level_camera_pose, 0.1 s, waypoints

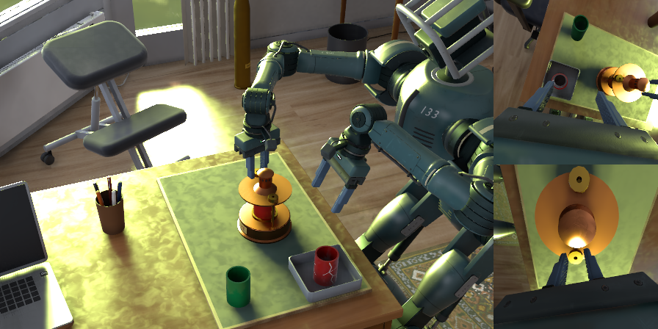R 23 1079 1433, 1 100 0, -82 0 -58, 30. L 177 984 1217, -36 93 -7, -42 -10 90, 80. Base. Camera 1973, 0 59 80, 100 0 0
R506770608501600500418500442030 L544746554464593493458490590080 B500500500

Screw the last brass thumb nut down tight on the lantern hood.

R506770608501600500421500439018 L544746554464593493458491590080
